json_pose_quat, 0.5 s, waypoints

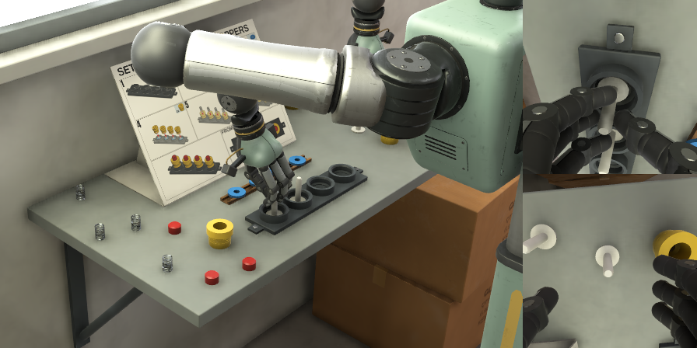R 537 -336 104, -3 0 -100, -100 -1 3, 81, tips 0 -54 145, 23 44 147, 0 44 147, -23 44 147. L 415 116 64, -17 -26 -95, 99 -3 -17, 11, tips 0 12 145, 23 -4 145, 0 -16 148, -23 -4 145. Base. Camera -557 1239 942, 58 -65 -49, -73 -68 3
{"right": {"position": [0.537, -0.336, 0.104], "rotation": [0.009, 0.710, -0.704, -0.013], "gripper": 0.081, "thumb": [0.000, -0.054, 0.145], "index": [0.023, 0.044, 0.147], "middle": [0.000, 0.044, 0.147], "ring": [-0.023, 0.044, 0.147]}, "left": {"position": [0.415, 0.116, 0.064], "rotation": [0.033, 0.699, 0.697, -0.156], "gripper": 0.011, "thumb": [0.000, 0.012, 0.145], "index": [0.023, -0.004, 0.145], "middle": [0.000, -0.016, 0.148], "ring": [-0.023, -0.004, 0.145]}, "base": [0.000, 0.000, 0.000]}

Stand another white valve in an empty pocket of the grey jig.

{"right": {"position": [0.537, -0.336, 0.099], "gripper": 0.043, "thumb": [0.000, -0.037, 0.145], "index": [0.023, 0.022, 0.147], "middle": [0.000, 0.022, 0.147], "ring": [-0.023, 0.022, 0.147]}, "left": {"position": [0.425, 0.115, 0.086], "rotation": [0.031, 0.700, 0.699, -0.143], "gripper": 0.027, "thumb": [0.000, 0.023, 0.145], "index": [0.023, -0.021, 0.146], "middle": [0.000, -0.024, 0.147], "ring": [-0.023, -0.021, 0.146]}}
